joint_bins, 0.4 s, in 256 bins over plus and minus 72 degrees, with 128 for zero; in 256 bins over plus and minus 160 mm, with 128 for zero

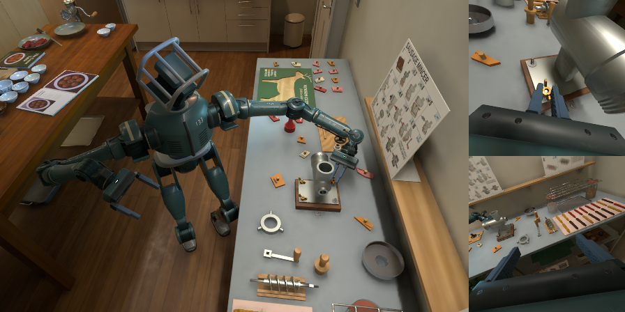R joints 97 86 -64 123 -67 51 -2, 432 -240 339, 66 64 -40, 70 -72 0, 110. L joints 76 71 -85 45 -34 85 -96, 497 521 72, 37 -71 -60, -89 -46 0, 16. Torso joints 311. Base. Camera 1069 -192 1118, -63 27 -73, 44 90 -5

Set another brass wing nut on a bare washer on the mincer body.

128 128 128 128 128 128 128 255 126 127 128 127 129 127 126 22 128 128 128 128
